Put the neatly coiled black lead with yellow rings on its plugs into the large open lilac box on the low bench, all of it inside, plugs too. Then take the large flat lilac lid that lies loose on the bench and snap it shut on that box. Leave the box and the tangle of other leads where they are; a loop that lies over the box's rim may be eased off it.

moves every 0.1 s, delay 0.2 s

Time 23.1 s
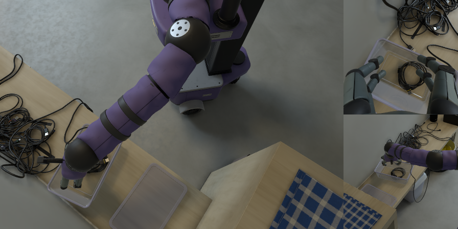C570 R423668272451587494488500599073t518455646i518544646m482544647r482456646e513584329

R504495518500482501500
R504496519500482501500
R503496519500483501500
R503497519500483501500
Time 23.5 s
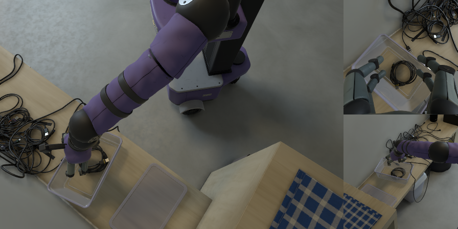C570 R425665280453586480462501593073t518455646i518544646m482544647r482456646e512565333

R503497519500483500500
R502496519500483500500
R503495517500483501500
R504494514500484501500
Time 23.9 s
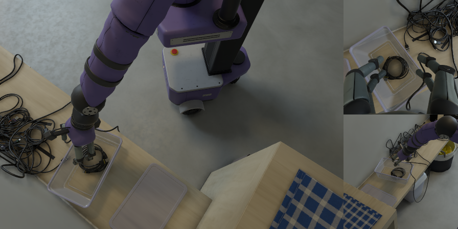C570 R426664288459586469440501580073t518455646i518544646m482544647r482456646e488544345

R504495511500485500500
R503497509499489500500
R502498507499492500500
R502498504
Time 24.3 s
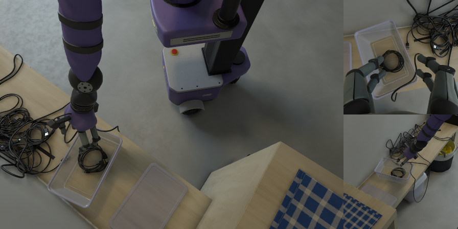C570 R427662294465585461425499566073t518455646i518544646m482544647r482456646e470537357

R503499501
R500501500
R498501501500500499500
R498500502
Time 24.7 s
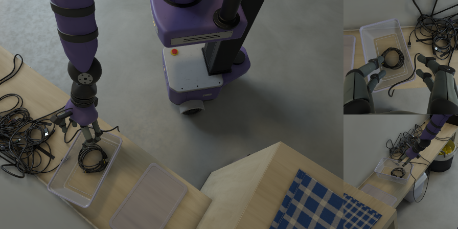C570 R429661295468585457420500560073t518455646i518544646m482544647r482456646e465536361

R499500501500500500500
hold
Rt500494501i500506501m500507501r500493501
Rt500476499i500524499m500525499r500475499
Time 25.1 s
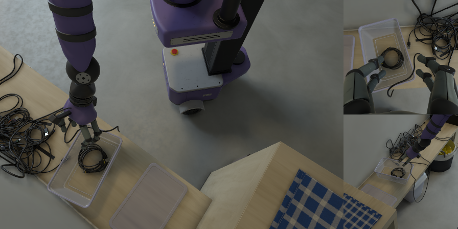C570 R428661296468585457420500560073t518455646i518544646m482544647r482456646e464536362

Rt500457491i500544491m500540492r500456491
Rt500455483i500545485m500547483r500455485
R502499499t500468482i500535483m500536483r500465483
Rt500485489i500519488r500481488
